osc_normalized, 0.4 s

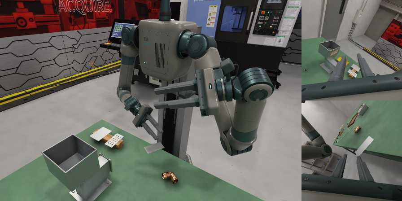R 290 189 30, 16 95 -25, 39 -29 -87, 35. L 455 324 348, 49 -82 -27, -64 -56 52, 39. Camera 810 624 593, -64 -60 -48, -69 72 1

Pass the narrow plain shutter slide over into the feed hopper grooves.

[0.015, -0.003, -0.084, 0.263, 0.270, -0.210, 0.45, -0.047, -0.269, -0.280, -0.110, 0.293, -0.339, 0.57]
